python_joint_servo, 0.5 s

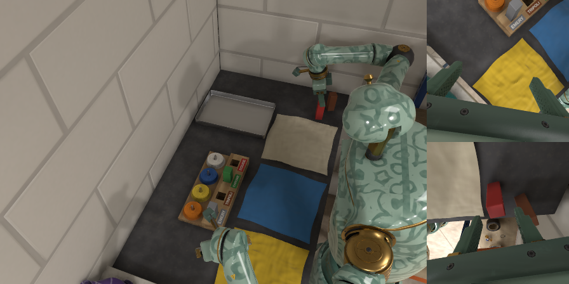R joints 102 112 -87 128 144 -134 61, 242 -493 907, -26 -2 -97, 8 -100 0, 53. L joints 93 71 -58 123 134 -102 26, 460 251 1009, 22 -37 -90, -87 -50 0, 110. Torso joints 222. Base. Camera 310 679 1987, 21 -61 -77, -96 -26 -5
right.servo_j([1.772, 1.962, -1.514, 2.242, 2.516, -2.333, 1.069])
right.gripper.move(0.053)
left.servo_j([1.618, 1.231, -1.005, 2.152, 2.341, -1.788, 0.446])
left.gripper.move(0.110)
torso.move(0.222)
base.move(0.000, 0.000, 0.000)

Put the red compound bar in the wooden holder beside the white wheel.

right.servo_j([1.872, 1.960, -1.748, 2.244, 2.306, -2.195, 0.966])
right.gripper.move(0.049)
left.servo_j([1.605, 1.231, -1.008, 2.151, 2.328, -1.778, 0.437])
torso.move(0.225)
